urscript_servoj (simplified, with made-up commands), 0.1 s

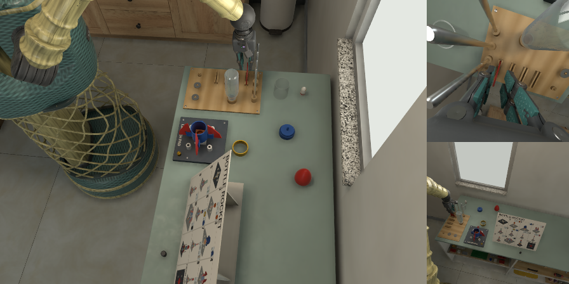R joints 139 -4 1 100 2 -35 108, 784 -180 118, 7 -2 -100, -96 27 -7, 22. Torso joints 594. Base. Camera 576 -1101 1236, 2 47 -88, 99 -16 -6
servoj([2.4217, -0.0722, 0.0204, 1.7456, 0.0371, -0.6050, 1.8823])
rq_move(205)
set_torso([0.594])
set_base([0.000, 0.000, 0.0000])

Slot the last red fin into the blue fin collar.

servoj([2.3928, -0.0704, 0.0246, 1.7484, 0.0234, -0.5688, 1.8959])
set_base([0.000, 0.000, -0.0004])
